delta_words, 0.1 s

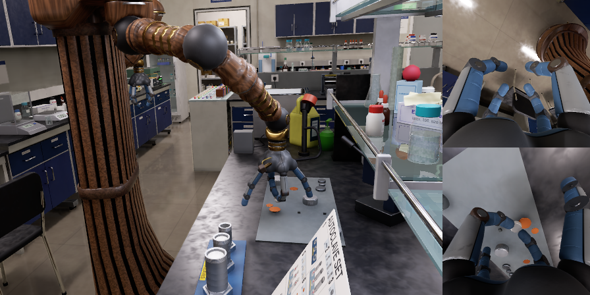R 174 530 1182, 0 100 0, -19 0 98, 19, tips 0 -19 164, 119 0 176, 0 19 164, -118 0 176. L -482 323 2150, 0 100 0, 92 0 -38, 60, tips 0 40 179, 39 0 178, 0 -39 178, -39 0 178. Base. Camera 606, -1 27 96, 100 4 0

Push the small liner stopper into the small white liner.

R left 31 up 17 near 37 ccw 4 close 14t500514489i498500501m500479484r503500501 L near 1 close 1t500500500i500500500m500500500r500500500 B500500500
